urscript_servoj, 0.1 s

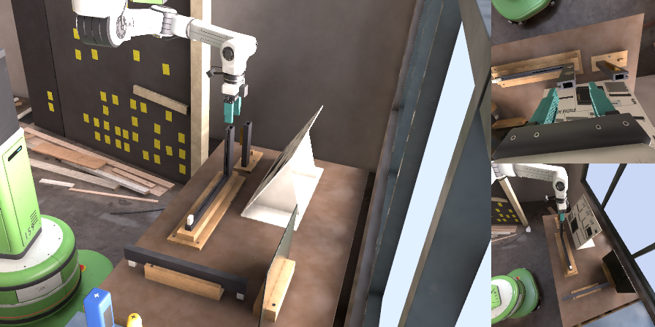R joints -83 80 98 110 -77 -86 -15, 689 174 273, 0 0 -100, 25 97 0, 59. Torso joints 537. Base. Camera 820 -1299 970, -4 86 -51, 99 8 6
servoj([-1.4429, 1.3896, 1.7058, 1.9258, -1.3516, -1.5048, -0.2544])
rq_move(96)
set_torso([0.537])
set_base([0.000, 0.000, 0.0000])

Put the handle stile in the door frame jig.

servoj([-1.4569, 1.4011, 1.6763, 1.7950, -1.3821, -1.5042, -0.1059])
